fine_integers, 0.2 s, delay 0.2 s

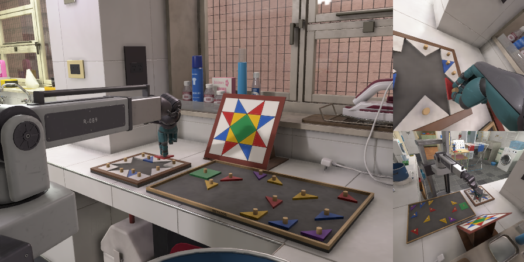R 745 49 933, -1 -1 -100, 80 60 -1, 5, tips 15 37 122, 24 59 122, 6 55 123, -8 30 71, -17 31 63. Base. Camera -388 -659 1307, 87 44 -21, 44 -90 -3
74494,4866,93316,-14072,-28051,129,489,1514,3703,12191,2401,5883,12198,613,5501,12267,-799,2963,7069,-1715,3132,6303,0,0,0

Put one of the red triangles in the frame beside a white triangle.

76337,7061,92389,-14137,-28064,33,0,1581,4290,12039,2327,5548,12108,605,5281,12178,-818,2961,6938,-1640,3148,6354,3,0,1
